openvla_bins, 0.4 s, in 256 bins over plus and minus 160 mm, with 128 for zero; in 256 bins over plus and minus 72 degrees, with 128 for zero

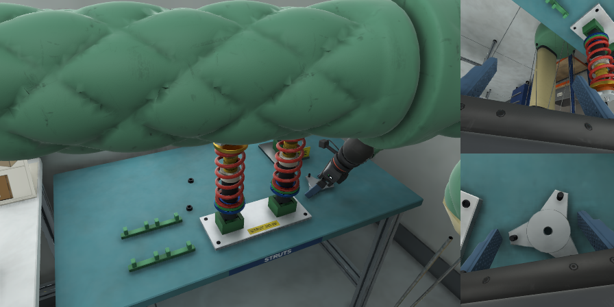R 292 107 1162, -44 57 70, 53 -46 71, 110. L -253 -57 728, 36 91 20, 67 -40 63, 110. Camera 744, 2 -83 -55

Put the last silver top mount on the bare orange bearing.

128 128 128 129 128 128 124 128 128 128 128 128 128 255
